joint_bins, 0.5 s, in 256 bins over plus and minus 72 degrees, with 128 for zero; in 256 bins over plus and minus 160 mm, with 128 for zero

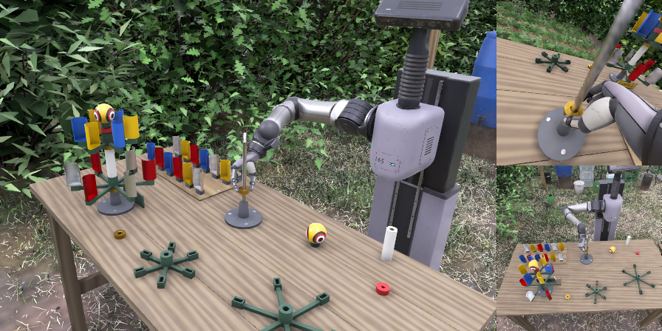R joints 139 99 38 129 -124 -53 81, 462 -270 109, 24 42 -88, 87 -49 0, 16, tips 15 19 104, 14 59 105, 5 38 53, -9 37 47. Torso joints 673. Base. Camera 1199 574 686, -61 -68 -41, -75 66 2

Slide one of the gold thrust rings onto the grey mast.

125 127 122 126 120 135 133 68 127 107 134 126 148 133 128 128 128 128 128 128 128 128 128 128
